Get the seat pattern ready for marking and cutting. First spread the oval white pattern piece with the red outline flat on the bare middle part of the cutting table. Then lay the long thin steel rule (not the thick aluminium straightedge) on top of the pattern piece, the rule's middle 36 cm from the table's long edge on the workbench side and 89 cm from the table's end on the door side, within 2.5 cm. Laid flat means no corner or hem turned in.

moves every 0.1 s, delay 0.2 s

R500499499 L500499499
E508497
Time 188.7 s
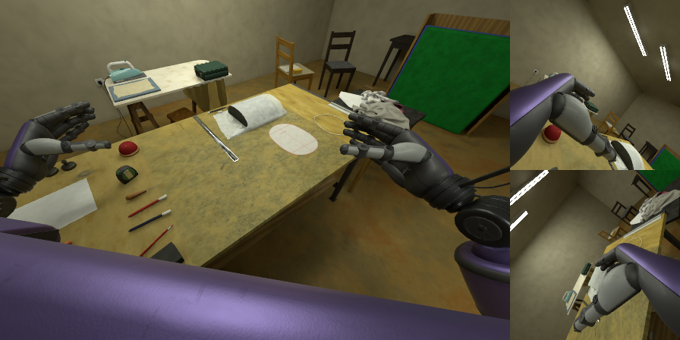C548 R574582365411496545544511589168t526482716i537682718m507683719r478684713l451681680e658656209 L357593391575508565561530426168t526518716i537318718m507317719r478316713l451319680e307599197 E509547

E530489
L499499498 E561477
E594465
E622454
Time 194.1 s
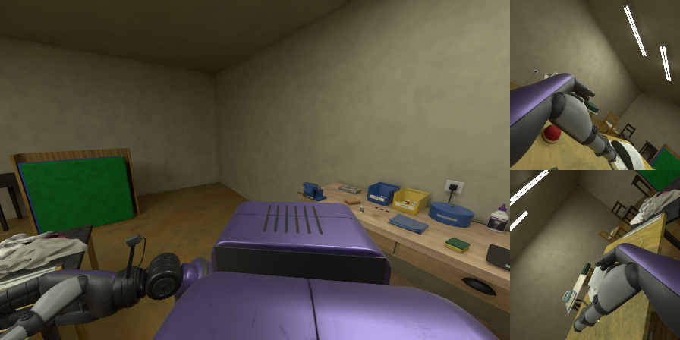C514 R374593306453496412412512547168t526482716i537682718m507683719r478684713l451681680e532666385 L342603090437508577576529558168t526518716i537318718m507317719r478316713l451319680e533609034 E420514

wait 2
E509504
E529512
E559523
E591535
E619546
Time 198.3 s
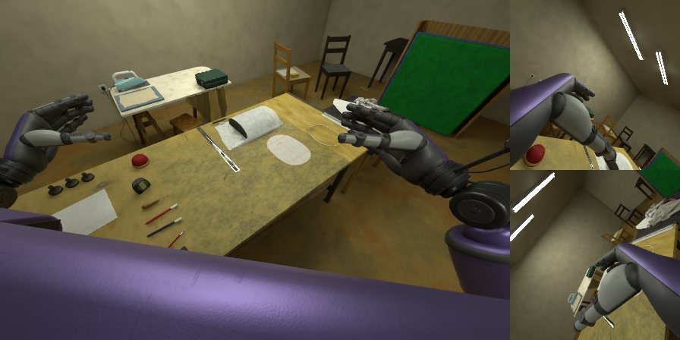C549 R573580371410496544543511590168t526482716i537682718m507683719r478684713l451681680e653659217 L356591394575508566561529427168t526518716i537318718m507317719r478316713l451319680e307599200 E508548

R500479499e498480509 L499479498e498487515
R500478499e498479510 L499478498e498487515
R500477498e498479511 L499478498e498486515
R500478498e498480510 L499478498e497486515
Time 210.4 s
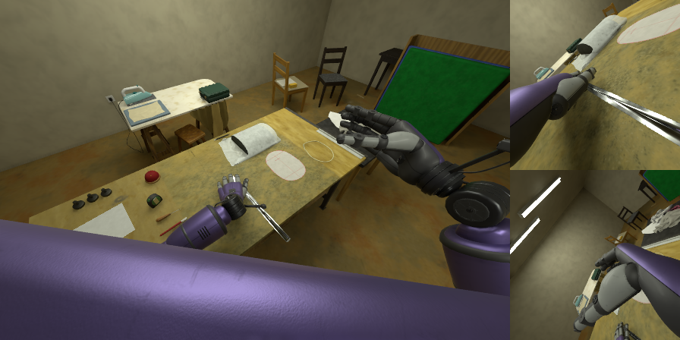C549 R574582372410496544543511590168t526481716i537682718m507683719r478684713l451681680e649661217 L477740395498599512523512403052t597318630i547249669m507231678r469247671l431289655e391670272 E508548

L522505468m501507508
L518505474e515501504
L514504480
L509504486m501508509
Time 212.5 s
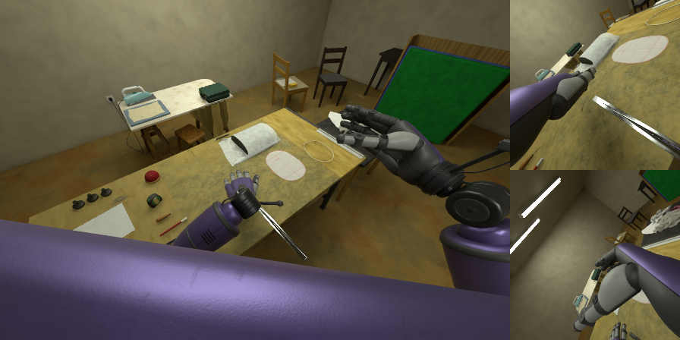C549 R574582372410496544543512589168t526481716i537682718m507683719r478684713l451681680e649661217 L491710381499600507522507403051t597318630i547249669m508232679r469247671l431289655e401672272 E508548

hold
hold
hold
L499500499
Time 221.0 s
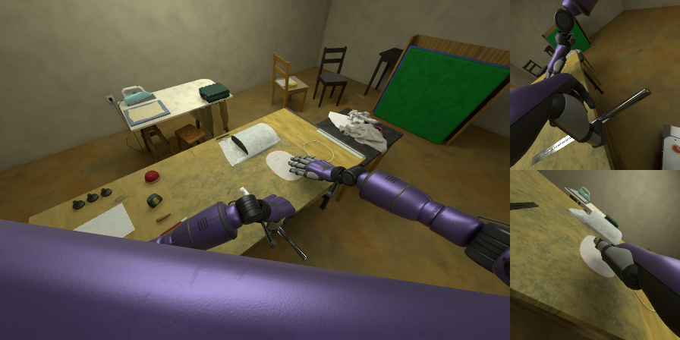C549 R584731427490598515446482582050t598682630i546746676m508768679r469754671l430715649e665624287 L533721350504600497422501437024t529453696i529382698m511424630r483430615l463432604e391666286 E508548

L500512499
L500507499
hold
hold
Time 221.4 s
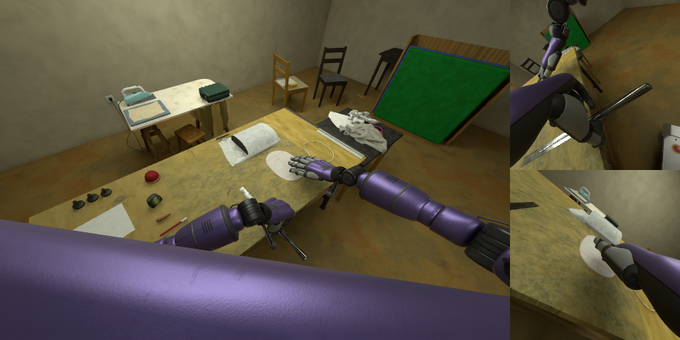C549 R584731427490598515446482582050t598682630i546746676m508768679r469754671l430715649e665624287 L534729351504600496423501437024t529453696i529382698m511424630r483430615l463432604e392667284 E508548

Lt500501500i500502500
Lt501497500i501505500
hold
Li500505500
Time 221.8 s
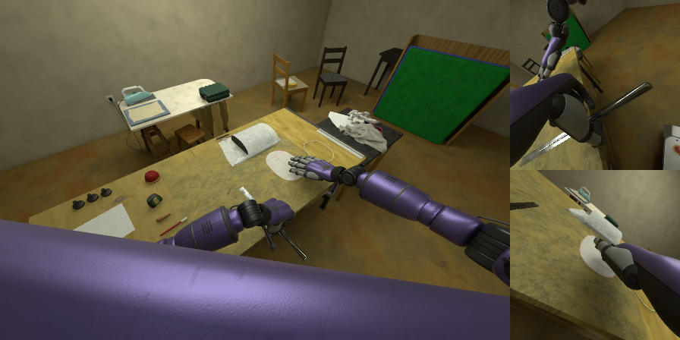C549 R584731427490598515446482582050t598682630i546746676m508768679r469754671l430715649e665624287 L534730351504600497423502437023t529453696i529383698m511424630r483430615l463432604e392667283 E508548

Lt500495500i500505500
Li500505500
Lt500496500i501506500
Lt500497500i501506500
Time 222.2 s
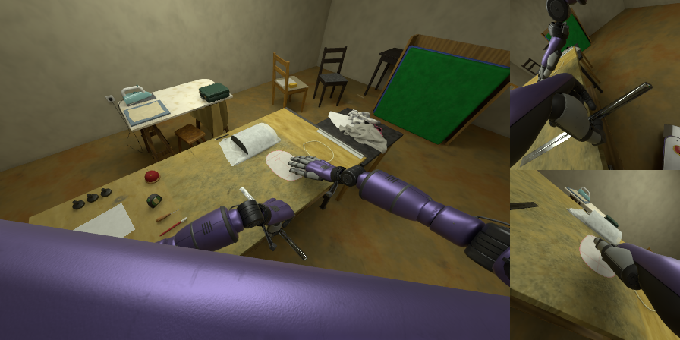C549 R584731427490598515446482582050t598682630i546746676m508768679r469754671l430715649e665624287 L534730351504600497423502437015t529448696i530389698m511424630r483430615l463432604e392667283 E508548

Lt500502500i501506500
Li500506500
Li500506500
Li500506499
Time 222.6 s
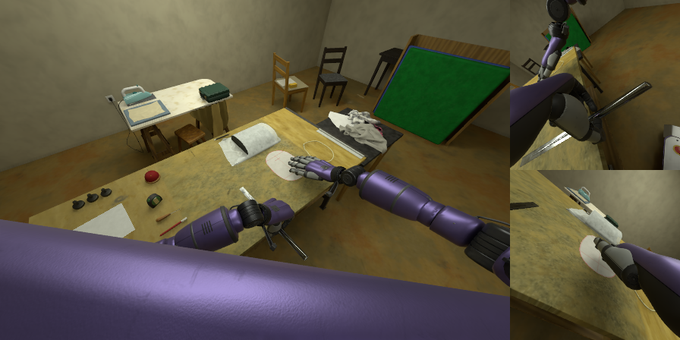C549 R584731427490598515446482582050t598682630i546746676m508768679r469754671l430715649e665624287 L534730351504600497423502437010t529447696i531396699m511424630r483430615l463432604e392667283 E508548

Lt500496499i500502498m500500499r500500499l501500499
Lt500492499i501504498m499500495r500500495l501499496
Lm500501494l501499495
Lm500500494r500500495l501499496
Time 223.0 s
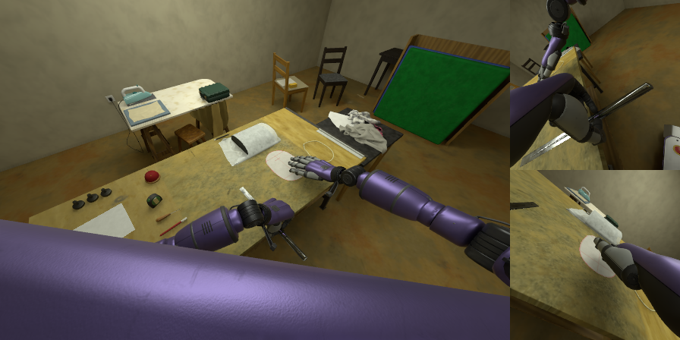C549 R584731427490598515446482582050t598682630i546746676m508768679r469754671l430715649e665624287 L534730351504600497423502437008t529447695i531400698m511424629r483430615l463432604e392667283 E508548

Li500503499m500500494r500499495l501499496
Lt500496499m500500494r500499495l501499496
Lm500500495r500499495l500499496
Lt500495499m500499495r499499495l500499496
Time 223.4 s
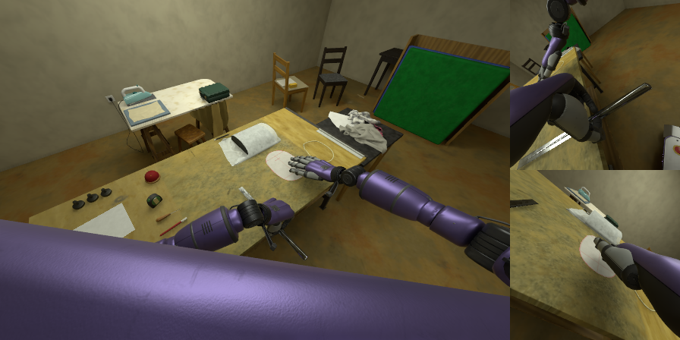C549 R584731427490598515446482582050t598682630i546746676m508768679r469754671l430715649e665624287 L534729351505600497423502437004t529443695i532402697m511424620r483429608l463430597e392667283 E508548

hold
L500500499i500504499m500498497r499498497l500499497
L500499499
L500498499
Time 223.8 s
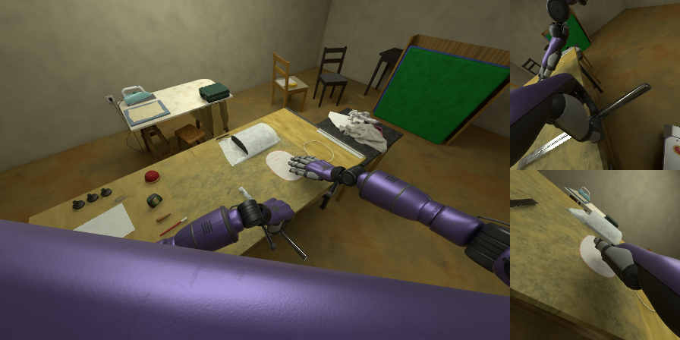C549 R584731427490598515446482582050t598682630i546746676m508768679r469754671l430715649e665624287 L534729351504600497423502437004t529443696i531402698m511424615r483429603l462429593e392667283 E508548

L500496499t501495499m500500499r500498499
L500493499e503496511
L499489499e503496512
L499485499e503496512
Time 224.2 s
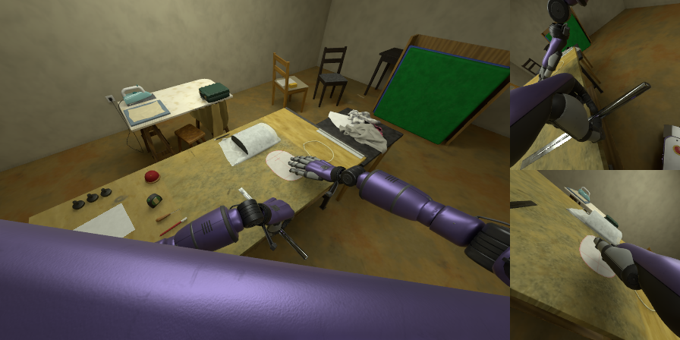C549 R584731427490598515446482582050t598682630i546746676m508768679r469754671l430715649e665624287 L534728351505600497423502436004t529442696i531402698m511422613r482427601l462428591e392667283 E508548

L498480500e504496514
L498476503e504494516
L497476504t500495498i501505498e504494517
L495480505e503493518
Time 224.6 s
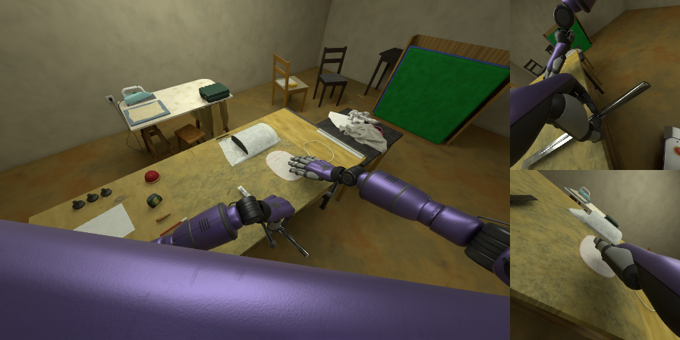C549 R584731427490598515446482582050t598682630i546746676m508768679r469754671l430715649e665624287 L533721352505600497423502436004t529442696i531402698m511422612r483426600l462428591e391666285 E508548

L494484505
L495487506
L497492504
hold
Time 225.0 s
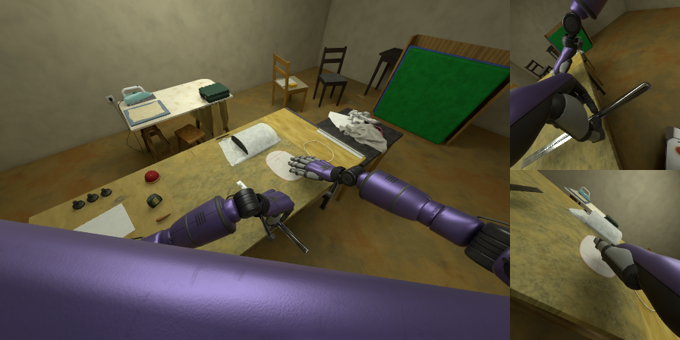C549 R584731427490598515446482582050t598682630i546746676m508768679r469754671l430715649e665624287 L531714354505600497423502436004t529442696i531402699m511422612r483426600l462428591e390664289 E508548

hold
hold
R499507498 L495497499
R500517499 L489495500501499500500
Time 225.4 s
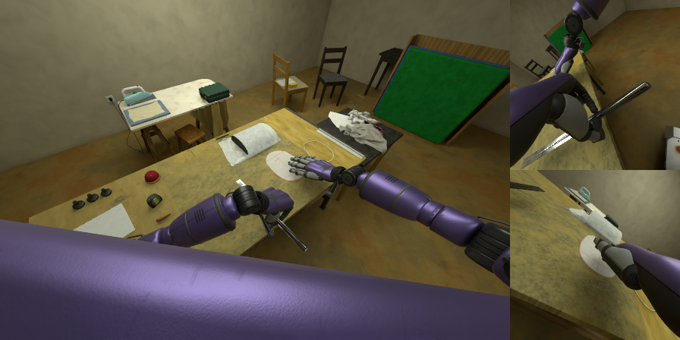C549 R584731427490598515446482582050t598682630i546746676m508768679r469754671l430715649e665624287 L531713355505600497423502437004t529442696i531402699m511422612r483426600l462428591e390664290 E508548

R500523498 L481493501
R500521498 L475491501501500499500
R499516498 L468489501501501499500
R499513497 L462488501501500499500
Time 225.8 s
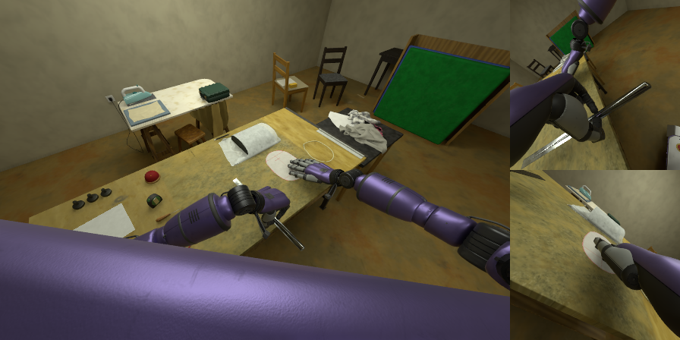C549 R584739427490598514445482582050t598682630i546746676m508768678r469754671l430715649e662625288 L525710356505600498423503436004t529442696i531402699m511422612r483426600l462428591e386663289 E508548

R500509497 L459488502501500499500
R499509496i500500498 L458489502501500499500
R494507493i501501497 L458491502501500499500
R488505489i501501496m500498502 L458491503501500499500
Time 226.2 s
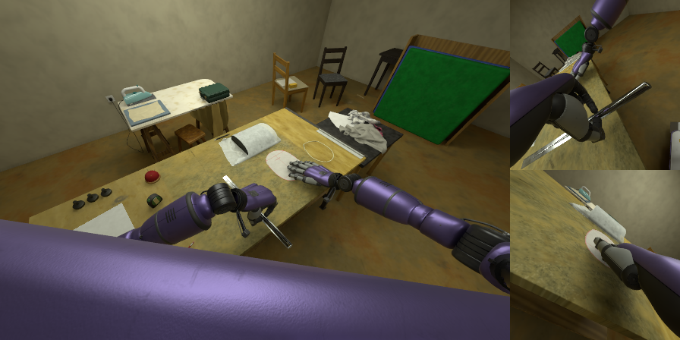C549 R584743428489598517446480582051t598682630i546749673m507770677r469754671l430715649e660628288 L510705357509600501423507436004t529442696i531402699m511422612r483426600l462428591e370659286 E508548

R479505485497500497500i502507490 L458492503
R471504481i502507487m501497503 L458492503501500500500
R463503476i501502496m501496505 L457493502501500499500
R457503471i500497504m502495507 L457494502
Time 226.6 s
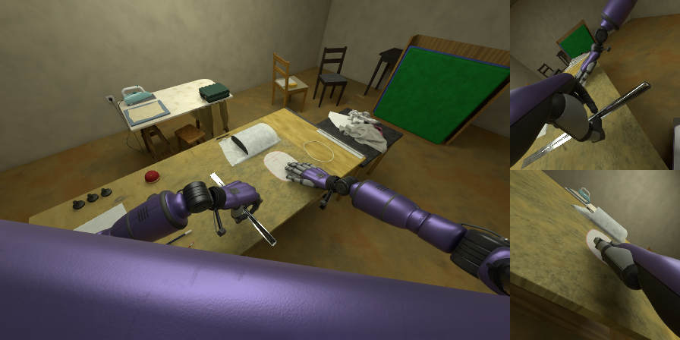C549 R578744424488598517447479582054t598682630i547753666m507771674r469754671l430715649e659631286 L492701358511599503424511436004t529442696i531402699m511422612r483426600l462428591e351652281 E508548

R452503469i499496507m502494507 L457495503501499500500
R452504469m502493508 L457496503501499500500
R452504469m502493508 L457497503501500499500
R452505468m502493508 L457497503501500499500
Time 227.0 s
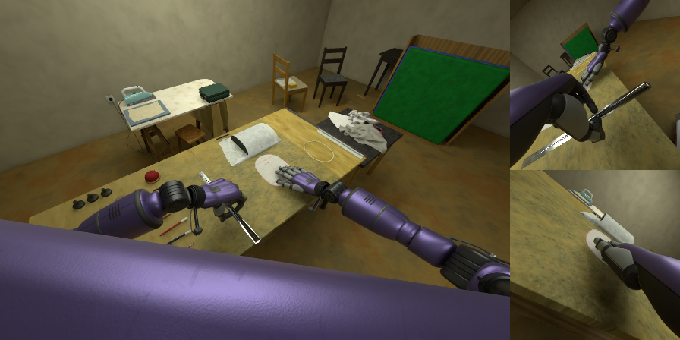C549 R561744414489598517447479582054t598682630i547752668m507771675r469754670l430715649e654640278 L474698360514599505424514436004t529442696i531402699m511422612r483426600l462428591e333640275 E508548

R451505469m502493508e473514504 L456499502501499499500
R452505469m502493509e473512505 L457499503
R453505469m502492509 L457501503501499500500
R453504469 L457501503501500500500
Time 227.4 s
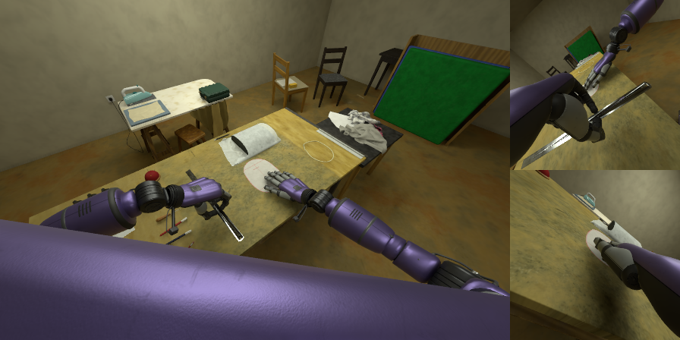C549 R542744403489598518448479582053t598682630i546751669m507770676r469754670l430715649e646650270 L456697361517598507425518437004t529442696i531402699m511422612r483426600l462428591e317624269 E508548

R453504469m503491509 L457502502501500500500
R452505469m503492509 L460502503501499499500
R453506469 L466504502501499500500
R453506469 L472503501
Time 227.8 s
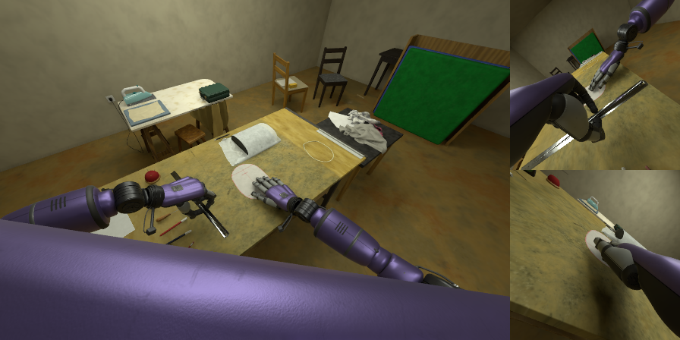C549 R523744391488598519447478582052t598682630i546751669m507769678r469754671l430715649e635659263 L439697363520598509425521437004t529442696i531402699m511422612r483426600l462428591e304605265 E508548

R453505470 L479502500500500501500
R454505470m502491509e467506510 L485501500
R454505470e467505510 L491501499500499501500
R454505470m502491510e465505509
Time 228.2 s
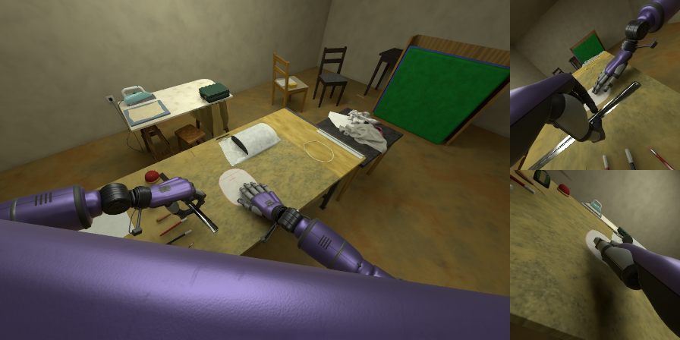C549 R503744380488598519448478582053t598682630i546751669m508769677r469754671l430715649e622666256 L428699364521597510425523438004t529442696i531402699m511422612r483426600l462428591e298591264 E508548

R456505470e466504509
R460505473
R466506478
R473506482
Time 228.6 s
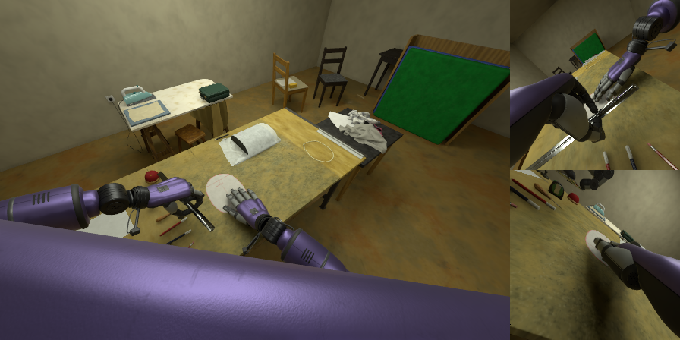C549 R485744369488597519448478582052t598682630i546751669m508769678r469754671l430715649e609670251 L426699364521597510426523437004t529442696i531402699m511422612r483426600l462428591e297589264 E508548

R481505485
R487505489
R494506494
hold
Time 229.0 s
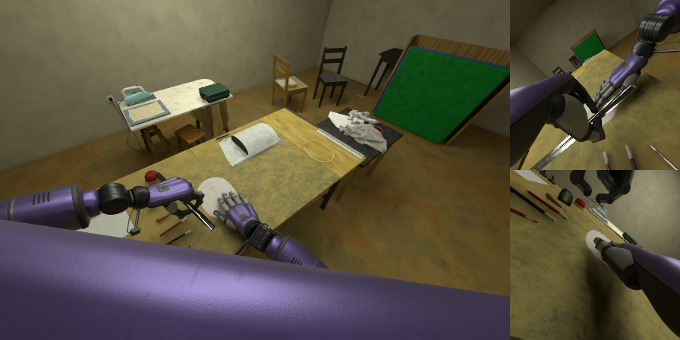C549 R474744362489597519447478582052t598682630i546751669m507769678r469754671l430715649e600673247 L426699364521597510426522437004t529442696i531402699m511422612r483426600l462428591e297589264 E508548

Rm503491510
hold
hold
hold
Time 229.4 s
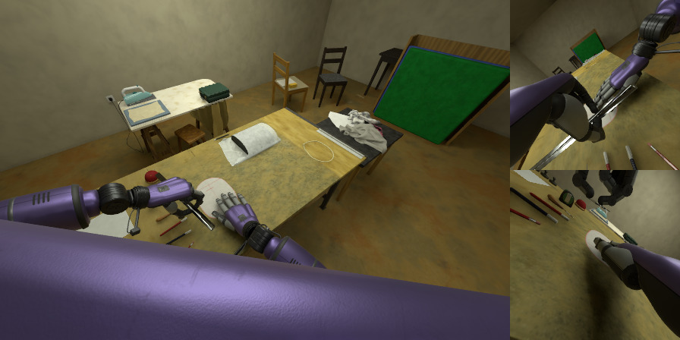C549 R473744362488597519447477582052t598682630i546751669m508769678r469754671l430715649e598673246 L426699364521597510426522437004t529442696i531402699m511422612r483426600l462428591e297589264 E508548

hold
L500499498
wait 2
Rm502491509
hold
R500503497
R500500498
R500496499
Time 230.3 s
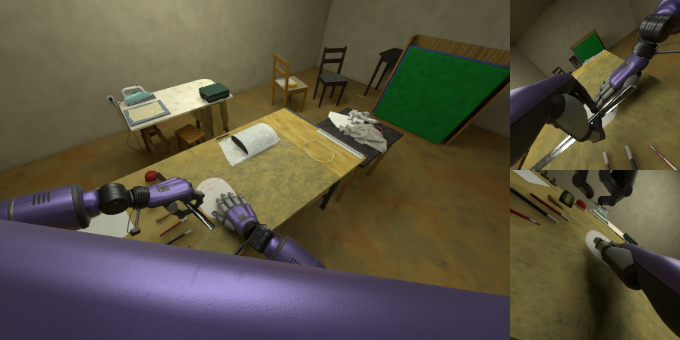C549 R473744362488597519447477582052t598682630i546751669m508768678r469754671l430715649e599673246 L427699364521597510426522437004t529442696i531402699m511422612r483426600l462428591e297589264 E508548

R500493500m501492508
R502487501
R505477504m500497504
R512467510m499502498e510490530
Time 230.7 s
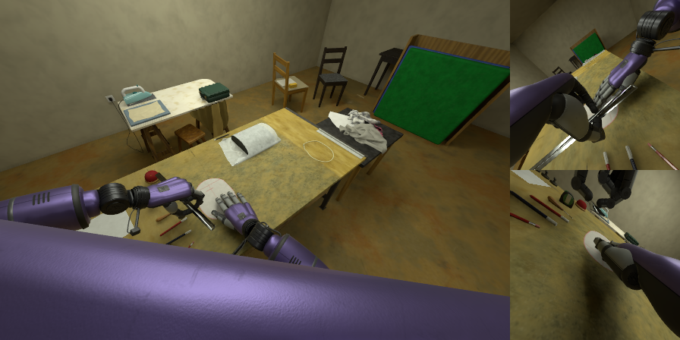C549 R473741361489598517446480582049t598682630i546751669m509763684r469754671l430715649e599672248 L427699364521597510426522437004t529442696i531402699m511422612r483426600l462428591e297589264 E508548

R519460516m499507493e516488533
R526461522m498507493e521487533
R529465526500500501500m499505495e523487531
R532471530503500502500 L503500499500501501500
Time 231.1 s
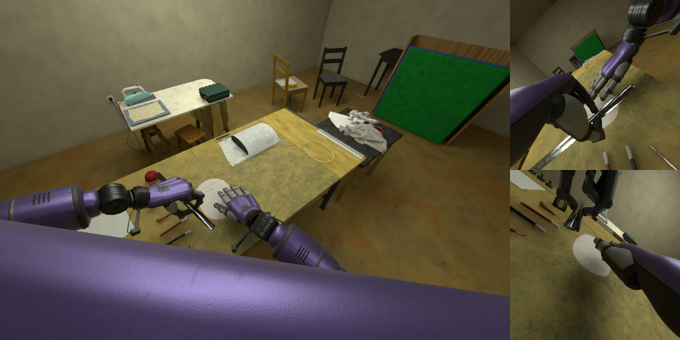C549 R479728366490598516446481582050t598682630i546751669m508765682r469754671l430715649e603670254 L427699364521597510426522437004t529442696i531402699m511422612r483426600l462428591e297589264 E508548

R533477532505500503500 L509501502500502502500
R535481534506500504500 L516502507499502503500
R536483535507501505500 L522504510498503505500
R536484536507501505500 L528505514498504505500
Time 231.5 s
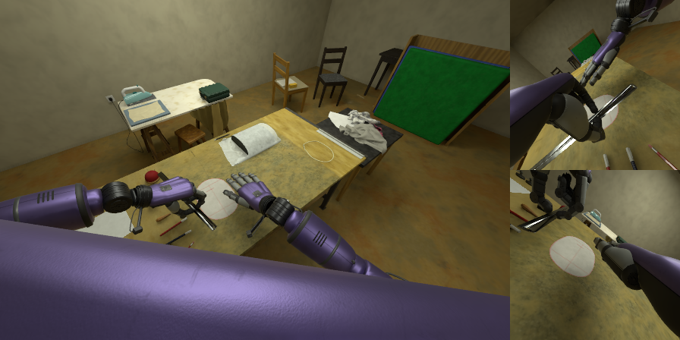C549 R492716380487597521446475580052t598682630i546751669m508768679r469754671l430715649e614666260 L429700365520598509424521438004t529442696i531402699m511422612r483426600l462428591e298592265 E508548

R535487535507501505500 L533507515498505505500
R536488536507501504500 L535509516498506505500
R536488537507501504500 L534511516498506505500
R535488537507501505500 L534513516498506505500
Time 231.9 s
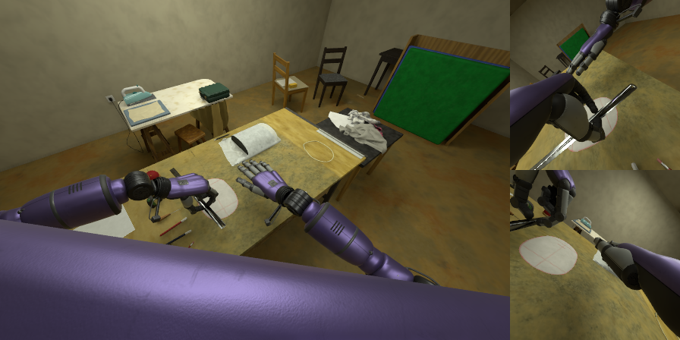C549 R506710396480593531448463577052t598682630i546751669m508768679r469754671l430715649e627662263 L441703371512599502418511443004t529442696i531402699m511422612r483426600l462428591e308608274 E508548

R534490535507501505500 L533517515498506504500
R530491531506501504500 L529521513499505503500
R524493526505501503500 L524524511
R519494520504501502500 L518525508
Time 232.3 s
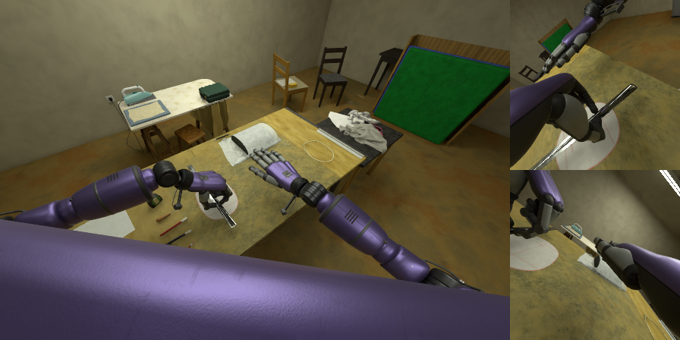C549 R520705412474588539451453573052t598682630i546751669m508768679r469754671l430715649e637656266 L455711377504600495412501452004t529442696i531402699m511422612r483426600l462428591e324623290 E508548

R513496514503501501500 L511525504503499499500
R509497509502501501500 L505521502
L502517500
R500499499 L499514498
